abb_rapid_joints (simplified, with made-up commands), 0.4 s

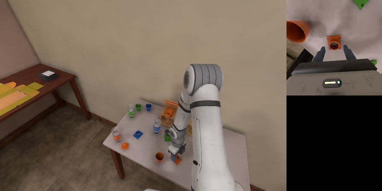R joints -9 47 128 -29 14 -13, 414 30 44, -12 -14 -98, 78 -62 -1, 61. Torso joints 576. Base. Camera 7 166 856, 75 14 -65, 19 -98 0
MoveAbsJ [-9.2,47.3,128.4,-29.3,14.1,-13.5], v10, fine, tool0;
g_MoveTo 60.9;
Set_torso [575.7];
Set_base [0.0,0.0,0.0];

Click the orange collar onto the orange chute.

MoveAbsJ [-9.2,50.9,127.1,-34.6,12.1,-8.0], v60, fine, tool0;
